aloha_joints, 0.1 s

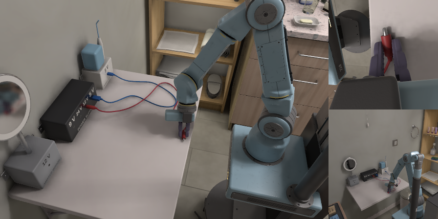R joints 15 17 19 137 24 42 -139, 372 93 15, -10 42 -90, 98 22 0, 13. Torso joints 484. Camera 317 729 770, 15 -69 -71, -97 -24 2
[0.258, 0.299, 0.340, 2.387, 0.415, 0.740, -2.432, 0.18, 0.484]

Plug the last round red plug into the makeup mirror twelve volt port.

[0.255, 0.276, 0.338, 2.376, 0.398, 0.772, -2.413, 0.00, 0.484]
